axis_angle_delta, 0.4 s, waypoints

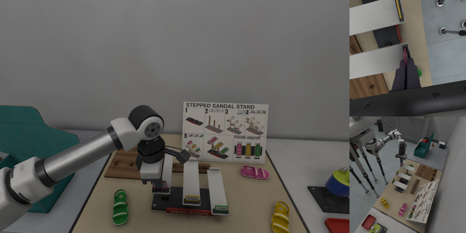R 563 54 230, 0 -7 -100, -100 4 0, 2. Base. Camera 259 1 673, 83 1 -56, 2 -100 0

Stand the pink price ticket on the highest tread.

position: 0.4 -0.4 0.0; rotation: 0.99 -0.01 -0.15 3.8; gripper: 0.0
base: 0.0 0.0 0.0
